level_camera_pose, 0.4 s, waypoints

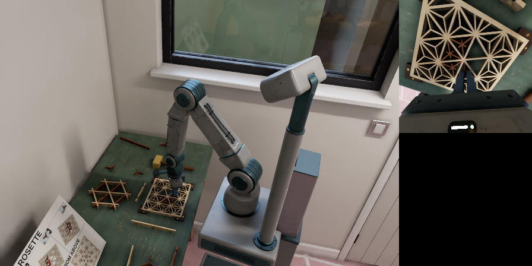R -64 1187 1112, 0 100 1, -31 0 95, 5. Base. Camera 2064, 3 59 80, 100 -5 0
R484797528500600501469500595005 B500500500

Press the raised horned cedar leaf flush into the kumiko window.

R484800528501600501469500595008
